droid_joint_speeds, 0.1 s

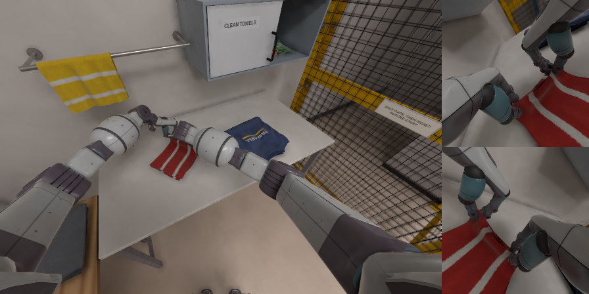R joints 59 3 -68 69 8 -75 70, 774 167 67, 7 0 -100, 99 -12 7, 0, tips 23 42 153, 31 62 155, 6 59 153. L joints 58 35 -47 58 81 -53 -44, 840 299 69, 4 -4 -100, -70 72 -5, 0, tips 22 -42 153, 30 -62 155, 6 -60 154. Torso joints 561. Base. Head 0 48. Camera 117 0 760, 67 0 -74, 0 -100 0

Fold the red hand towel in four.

[-0.06, 0.03, -0.09, 0.38, -0.33, -0.30, 0.23, 1.00, 0.000, 0.000, 0.000, 0.000, 0.000, 0.000, 0.000, 0.000, 0.000, -0.25, 0.29, 0.18, 0.49, 0.12, 0.14, 0.15, 1.00, 0.000, 0.000, 0.000, 0.000, 0.000, 0.000, 0.000, 0.000, 0.000, 0.000, 0.000, 0.000, 0.00, 0.00, 0.00]
